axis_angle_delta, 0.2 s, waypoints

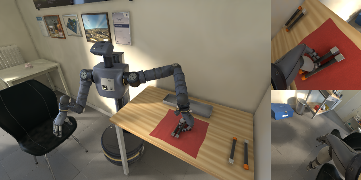R 500 -184 -6, 0 0 -100, 100 0 0, 96, tips 15 -12 123, 21 106 124, 4 106 125, -13 107 122, -28 104 102. L 298 628 22, -11 -33 -94, -30 -89 35, 10, tips 15 -33 124, 23 -58 126, 6 -58 125, -11 -42 56, -22 -42 51. Base. Camera 996 564 734, -80 -29 -52, -31 95 -6

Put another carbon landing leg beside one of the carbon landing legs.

right position: 0.0 0.0 0.0; thumb: 0.0 0.0 0.0; index: 0.0 0.0 0.0; middle: 0.0 0.0 0.0; ring: 0.0 0.0 0.0; little: 0.0 0.0 0.0
left position: -0.1 -0.1 -0.2; rotation: 0.76 0.45 0.47 0.1; gripper: 0.0; thumb: 0.1 -0.6 -0.2; index: 0.0 0.3 -0.1; middle: 0.0 0.3 -0.1; ring: 0.0 0.0 0.0; little: 0.0 0.0 0.0
base: 0.0 0.0 0.0
